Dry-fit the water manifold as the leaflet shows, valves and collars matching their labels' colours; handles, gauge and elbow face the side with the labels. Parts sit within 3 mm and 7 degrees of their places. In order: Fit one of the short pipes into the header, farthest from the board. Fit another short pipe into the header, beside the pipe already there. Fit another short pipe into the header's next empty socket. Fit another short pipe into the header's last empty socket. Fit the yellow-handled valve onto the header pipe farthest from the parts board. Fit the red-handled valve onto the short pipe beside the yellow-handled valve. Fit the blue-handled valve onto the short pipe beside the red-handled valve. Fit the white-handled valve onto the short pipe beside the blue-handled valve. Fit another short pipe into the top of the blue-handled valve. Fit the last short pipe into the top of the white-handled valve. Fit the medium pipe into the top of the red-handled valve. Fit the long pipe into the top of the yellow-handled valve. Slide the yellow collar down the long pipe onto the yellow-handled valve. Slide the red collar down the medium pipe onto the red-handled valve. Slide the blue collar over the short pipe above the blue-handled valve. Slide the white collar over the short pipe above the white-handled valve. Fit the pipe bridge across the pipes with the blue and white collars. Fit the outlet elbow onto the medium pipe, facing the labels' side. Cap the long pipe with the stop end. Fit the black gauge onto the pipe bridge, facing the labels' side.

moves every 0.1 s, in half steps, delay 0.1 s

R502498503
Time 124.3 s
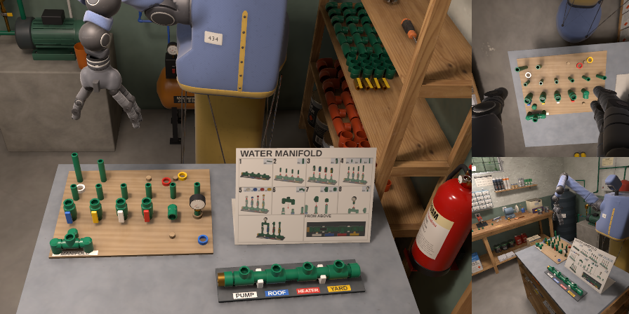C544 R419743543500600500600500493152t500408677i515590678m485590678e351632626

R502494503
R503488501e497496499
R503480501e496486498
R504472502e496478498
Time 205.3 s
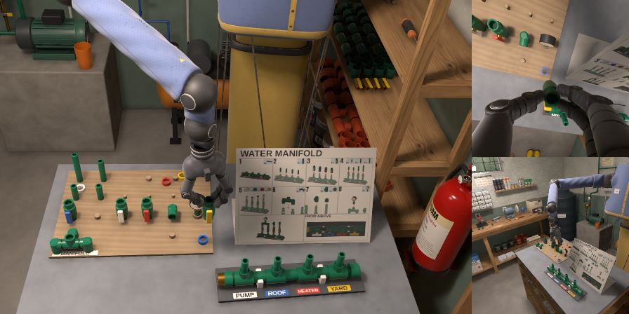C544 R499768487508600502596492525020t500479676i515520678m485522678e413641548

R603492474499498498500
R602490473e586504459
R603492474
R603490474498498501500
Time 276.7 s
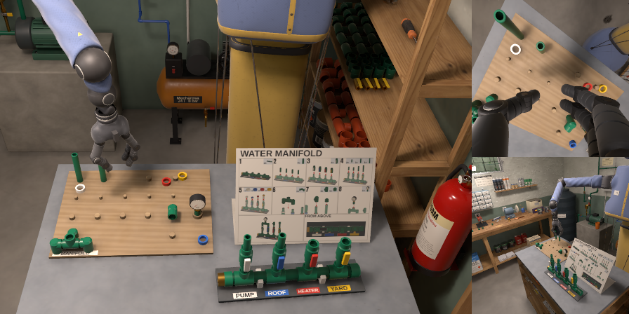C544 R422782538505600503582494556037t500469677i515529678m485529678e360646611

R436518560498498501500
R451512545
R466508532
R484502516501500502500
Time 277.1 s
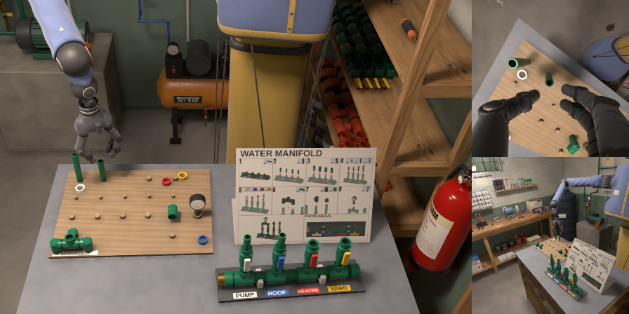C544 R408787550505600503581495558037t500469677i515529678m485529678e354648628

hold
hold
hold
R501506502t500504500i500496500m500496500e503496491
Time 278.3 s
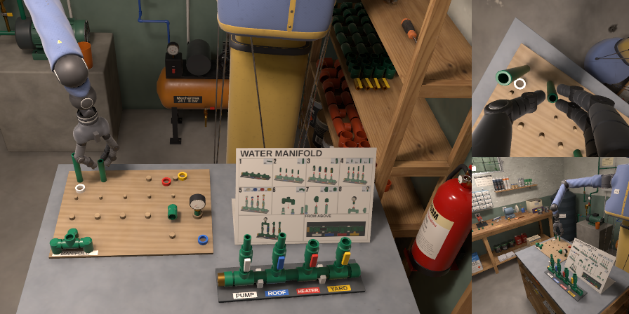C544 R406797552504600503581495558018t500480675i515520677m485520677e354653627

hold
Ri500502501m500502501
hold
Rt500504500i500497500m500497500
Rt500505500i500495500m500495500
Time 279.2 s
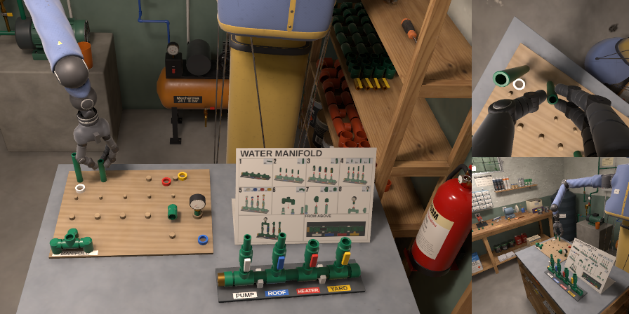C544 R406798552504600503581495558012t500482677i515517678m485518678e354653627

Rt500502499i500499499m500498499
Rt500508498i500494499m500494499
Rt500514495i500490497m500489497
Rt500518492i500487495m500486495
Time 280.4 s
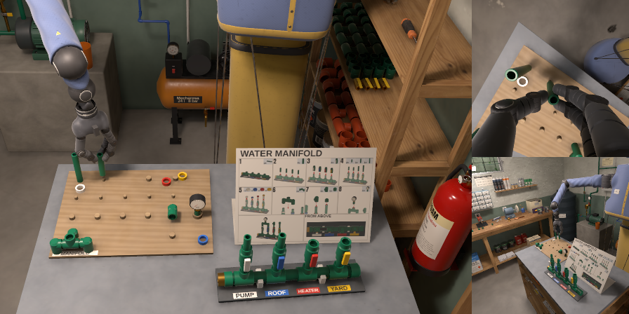C544 R405790552504600503581495558007t500486676i515514677m485516677e353651630

R503478501t500504499
R503486501t500503499i500498499
Rt500502499i500499499m500497499
hold
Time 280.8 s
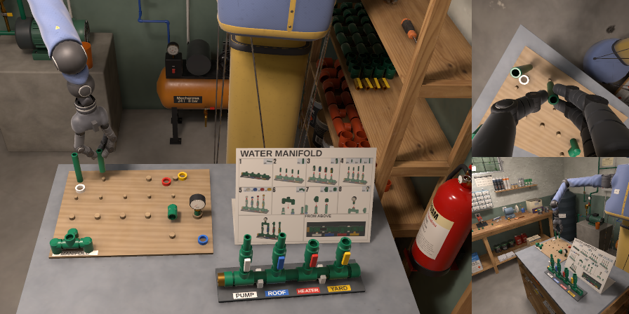C544 R406786552504600503581495558007t500485676i515514678m485516678e353650631

R502498503t500501499i500501500m500498499
hold
Rt500502499i500499500m500497499
R509494496t500505498i500497499m500495498
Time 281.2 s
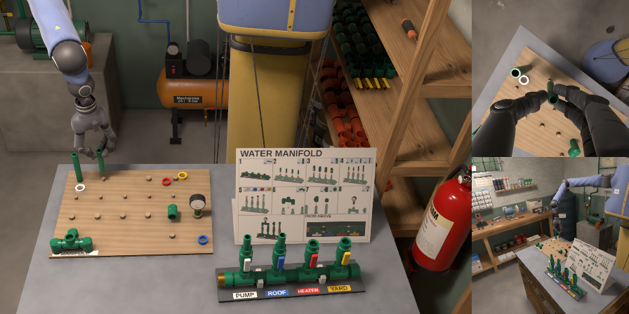C544 R406787552504600503581495558009t500484676i515515677m485516678e353650631

R524492489t500506498i500496499m500494498
R543486478
R561482466m500494498e518492440
R578478458e523488427
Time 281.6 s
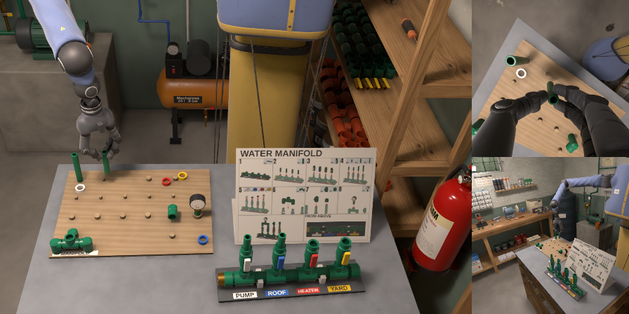C544 R412785548504600503581495558007t500485676i515514677m485516677e354650627

R587476454e529494421
R590474451t500504499i500498499m500495499e532496418
R591472449m500496499e537494415
R592474450e540494416
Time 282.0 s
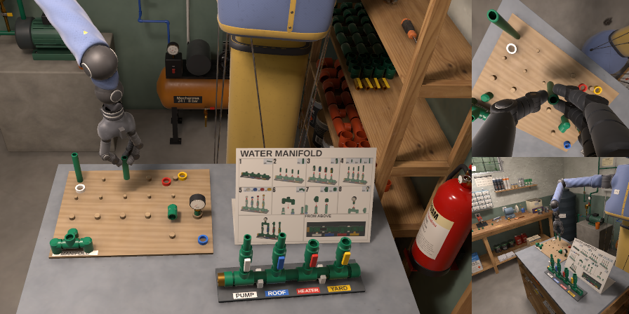C544 R431780538504600503581495558007t500485676i515514677m485516678e361648609

R592474450499498498500t500503499i500499500e543494421
R592474450m500497499e545496424
R592474450t500502499e551494422
R592476450t500501499i500500499m500498499e552496424
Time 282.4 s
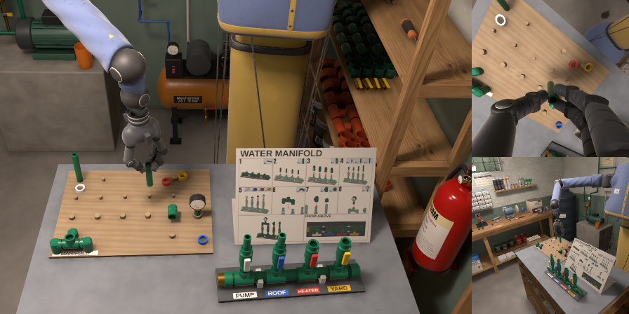C544 R451775526504600503581495559008t500485676i515514678m485516678e371646590

R592474448e555494424
R590474451t500501500i500501500e560494428
R590474451t500503499i500499500m500496499e561494430
R590474451t500506498i500496499m500494498e562496434
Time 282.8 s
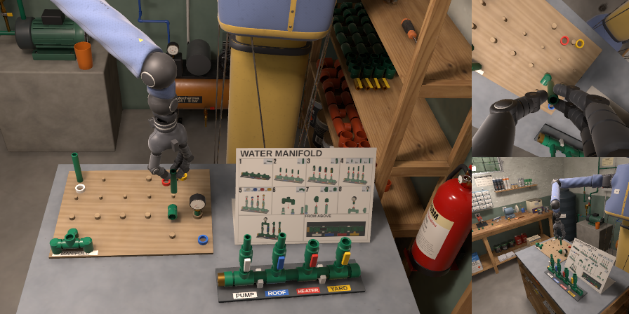C544 R471771515504600503581495559009t500484676i515515677m485516678e384643573

R591472449t500507497i500495499m500493498e569490434
R590478451i500496499m500494498
R594472449497498499500t500505498i500497499m500495498
R592474450i500498499
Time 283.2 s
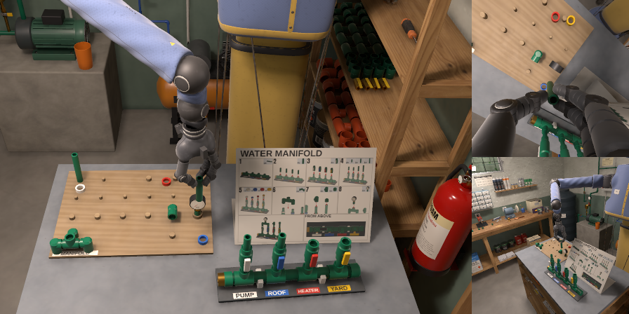C544 R491765503504600503581495559007t500485676i515514677m485515678e400642558

R590476451t500504499m500496499
R590474451e587470446
R592474450t500503499e591454449
R592472450i500499500e590472454
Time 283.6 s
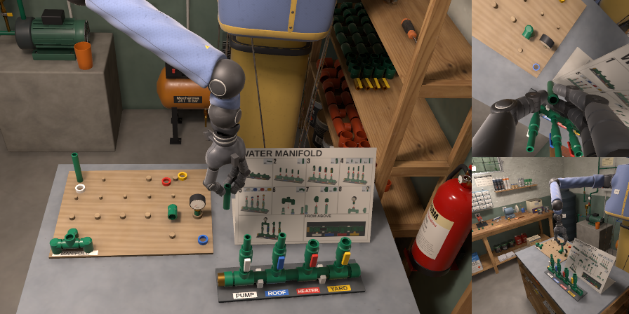C544 R511760492504600502580495559008t500485676i515514677m485516678e418638546

R590474451m500497499e584490460
R589474450497500499500t500502499e588498463
R591472449e592496465
R590476451t500501500i500499500m500498499e596500467
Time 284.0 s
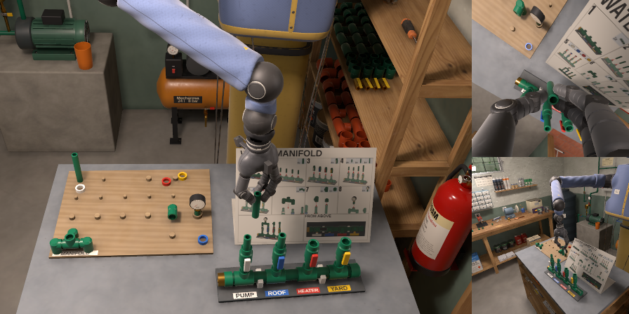C544 R530755481504600502580495559008t500484676i515514678m485516678e439633536

R593476452i500501500e598500470
R592478450i500500499e599500475
R592480450i500501500e605502477
R587484454e601504483
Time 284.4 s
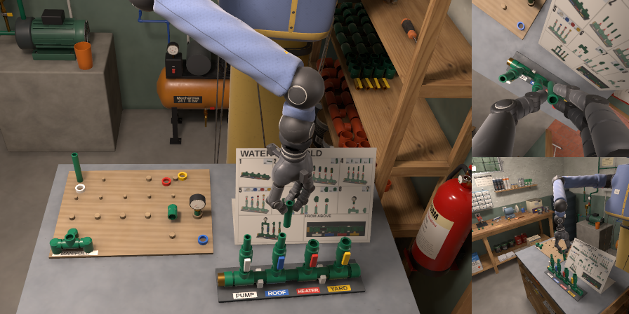C544 R551751469504600502580495559009t500484677i515515677m485516678e460632530

R579488459t500502499i500499500
R561498469
R543508478
R524508489
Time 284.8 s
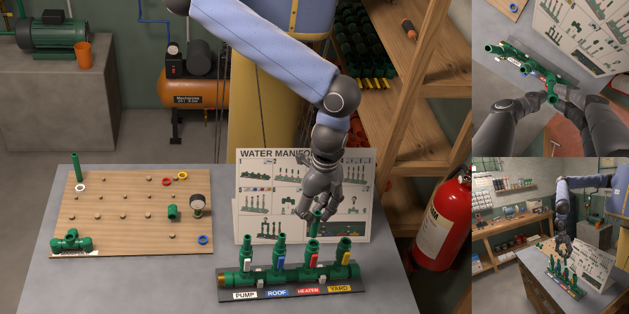C544 R566750461504600502580495559009t500484677i515515678m485516678e481633527

R509502496t500503499m500497499
R501498502
hold
hold
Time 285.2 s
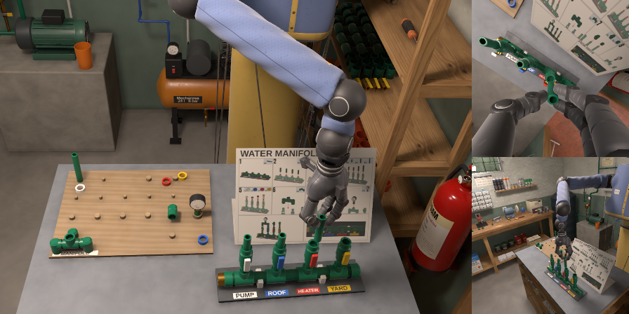C544 R568751459505600502580495560008t500484677i515515678m485516678e484634527

R500502507
R498508511499500503500
R497514509
R498516508
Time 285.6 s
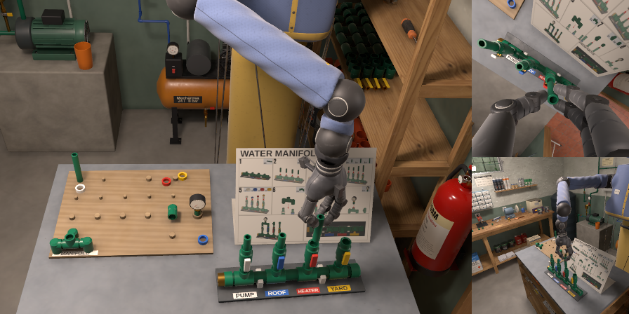C544 R567752461504600501580496560008t500484677i515515678m485516678e484635527

R500516507
R502516503
R502516503
R502514503501500502500
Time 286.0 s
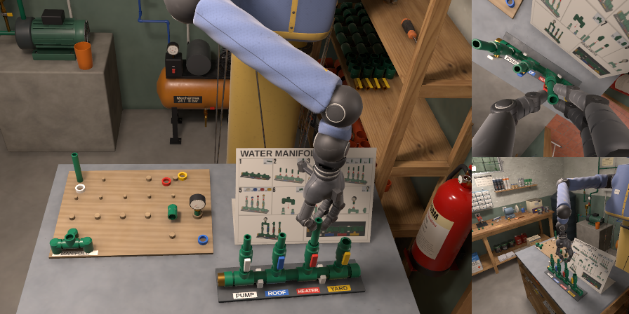C544 R567756461504600501580496560008t500484677i515515678m485516678e483637527

R502514503
R504514502
R501514502
R501512502
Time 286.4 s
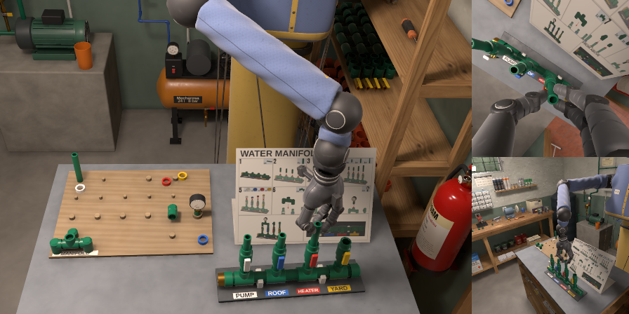C544 R567760461503600502580497560008t500484677i515515678m485516678e485640527

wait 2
Rt500502499m500498499
R502498503t500501500i500499500m500499500
Rt500499500i500501500m500501500
R501496502t500498500i500502500m500502500
R502488503t500496500i500504500m500504500
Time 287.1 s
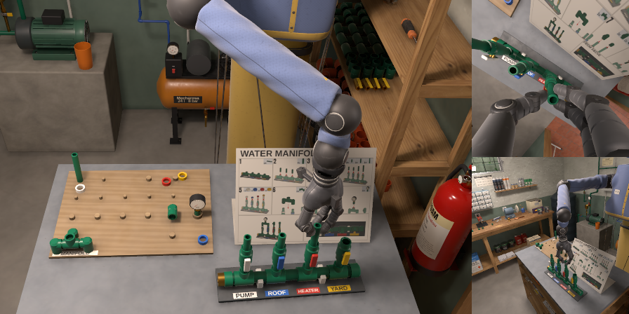C544 R567761461503600502580497560010t500484677i515515678m485517678e485641527

R502478503t500495500i500505500m500505500
R501464504t500487500i500513500m500512500
R494454506m500510500
R476456514e472468505
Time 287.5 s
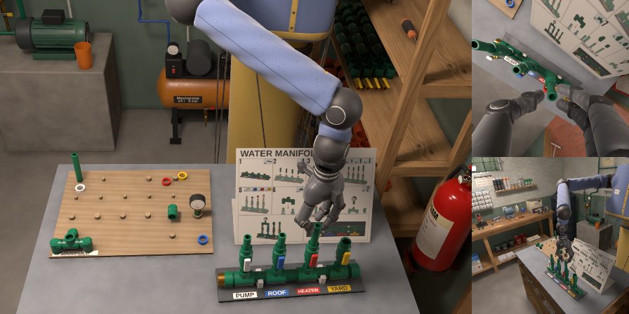C544 R566756461503600502580497559027t500475677i515523678m485524678e484638527

R456468527e452458508
R429480538e431454512
R413490546e410470517
R405500552e400492519
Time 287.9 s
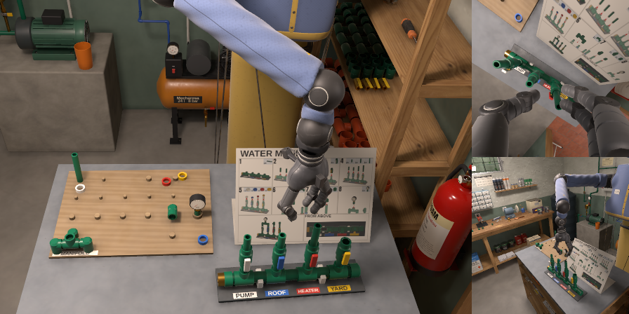C544 R554750467503600501580497559037t500469677i515529678m485529678e472628529

R405508552e397502523
R405512549e406504525
R406514551e408508528
R406514551e409506532
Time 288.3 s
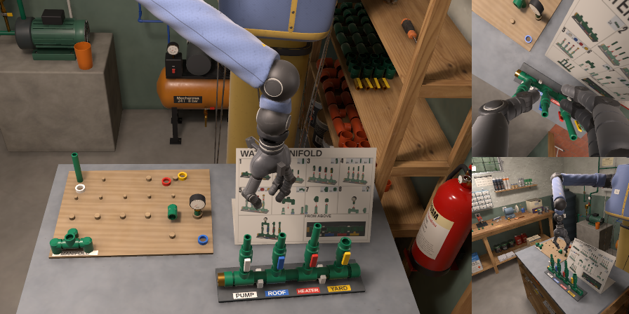C544 R532752478503600501580497560037t500469677i515529678m485529678e449626534

R408516552e406510536
R406516551502500499500e409512540
R406516551e415506542
R406516551
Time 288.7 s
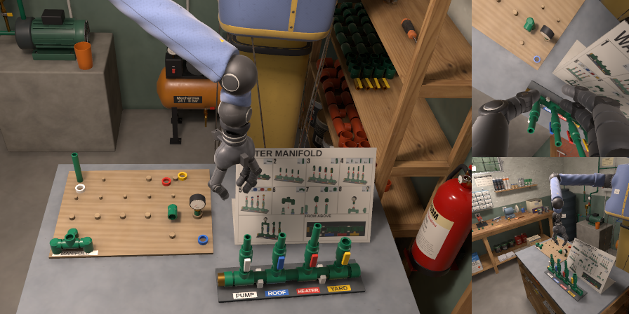C544 R511756489504600501580496559037t500469677i515529678m485529678e427627542

R408516550
R408516550e413530554
R406516551e418526557
R405516552
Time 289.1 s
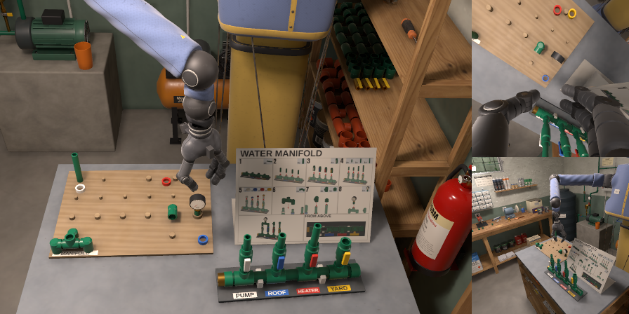C544 R489760500504600502580496559037t500469677i515529678m485529678e407630554

R406516551
R406514551503502501500
R406516551e434510566
R408516550e436506570
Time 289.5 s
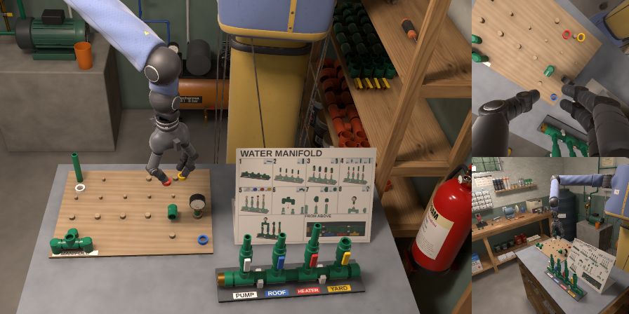C544 R468765510504600502581495559037t500469677i515529678m485529678e390633568

R408514550e436510574
R406516551e439514577
R405516549e441514581
R406516551e445516583
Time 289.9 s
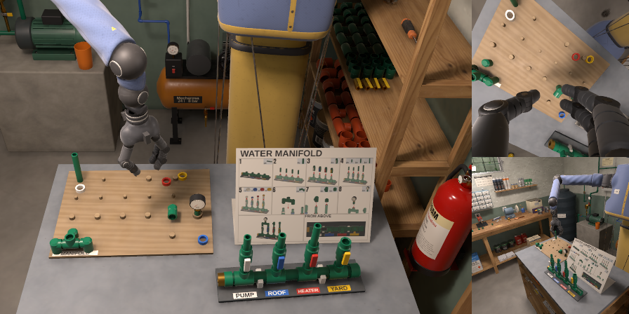C544 R446769521504600503581495559037t500469677i515529678m485529678e375634585

R408514550e451514581
R406516551e455514581
R408514550e458524584
R406516551
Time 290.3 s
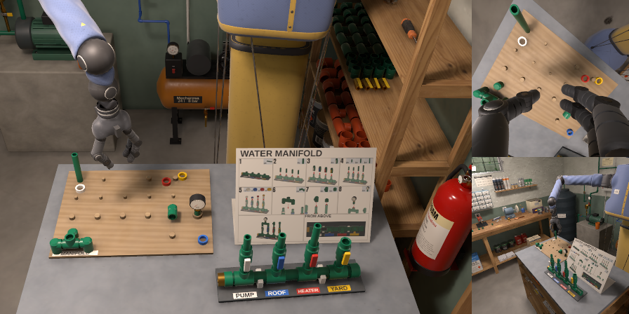C544 R425773531504600503581495559037t500469677i515529678m485529678e364637603

R405516552
R406516551500502500500
R408516550
R416514547e478526575
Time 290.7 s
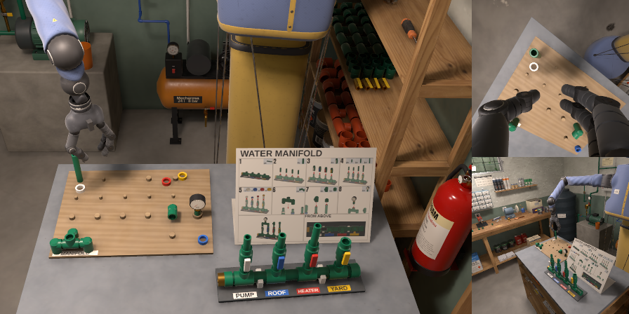C544 R403777542505600503581494558037t500469677i515529678m485529678e355642623

R424510541
R442508532
R461506524
R482502512
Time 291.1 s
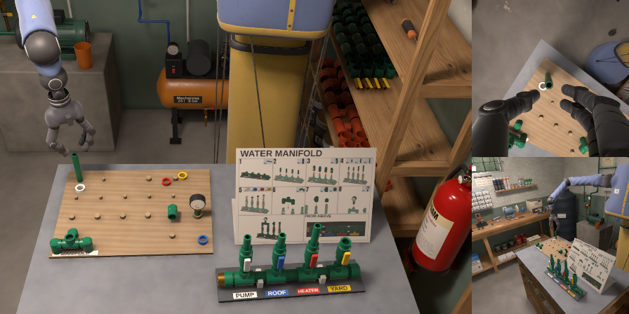C544 R388780550505600503581494558037t500469677i515529678m485529678e351646638

hold
hold
hold
R502506503t500505500i500496500m500496500
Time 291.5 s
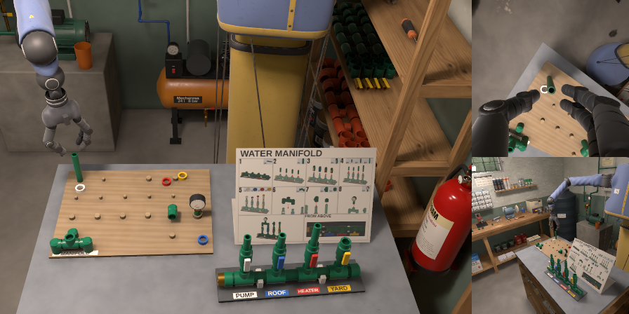C544 R386780550505600503581495558037t500469677i515529678m485529678e351647640

R502518503
R502526503t500505500m500496500
R502526503t500503500i500496500m500496500
R502524503t500506498i500497499m500496499
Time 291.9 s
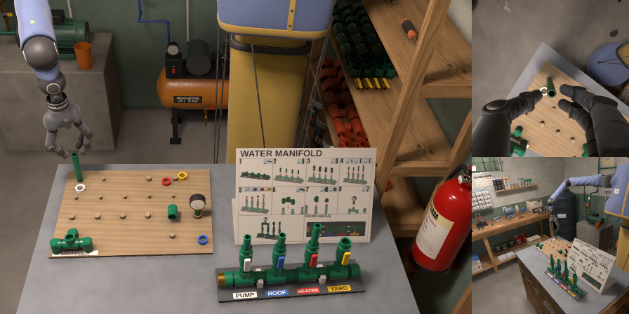C544 R386785551505600503581494558029t500474677i515526678m485525678e351648639

R503522501t500501500i500498500m500498500
R502516503t500505498i500497499m500497499
R502508503t500509497i500493498m500493498
Rt500501500i500500501m500499500
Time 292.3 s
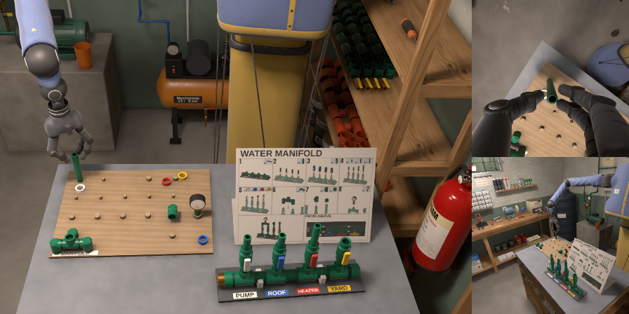C544 R386790551504600503581495558021t500478675i515523677m485522677e351649637

Rt500495502m500502501
hold
hold
hold
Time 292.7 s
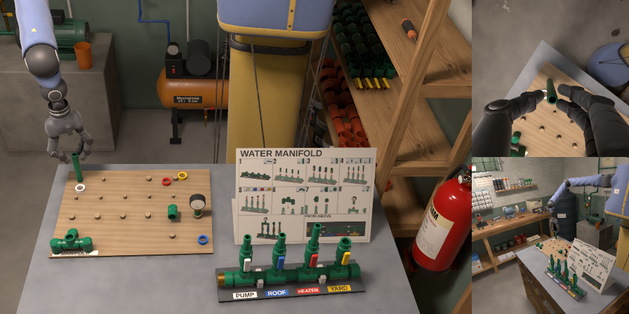C544 R386790551504600503581495558024t500476677i515523678m485522678e351649637

Rt500505500i500495500m500496500
hold
Rt500505500i500495500
Rt500505500i500495500m500496500
Rt500503500m500496500
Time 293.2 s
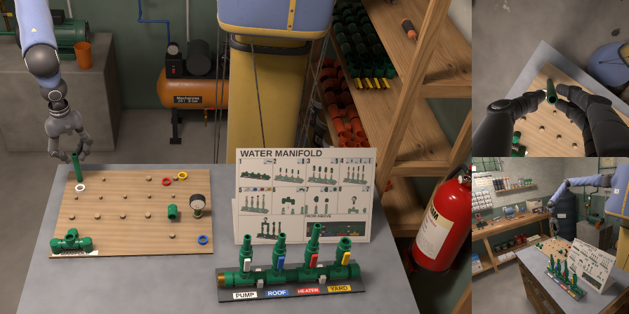C544 R386790551505600503581495558016t500480677i515518678m485519678e351649637

Rt500506498i500495498m500496499
Rt500511495i500491496m500492497
Ri500492497
R503494501
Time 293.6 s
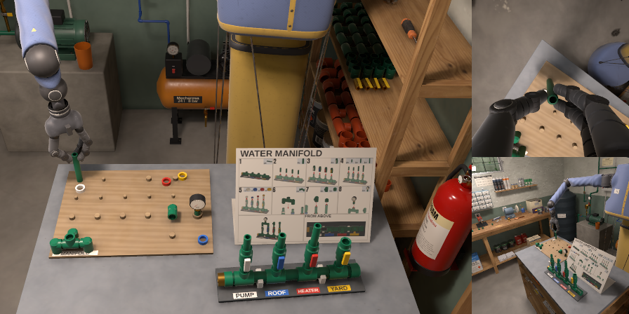C544 R386790551505600503581495558008t500484676i515514677m485516677e351649637

R504488502t500510496m500492497
R502478503t500506498i500497499m500494498
R501468502
R503462501
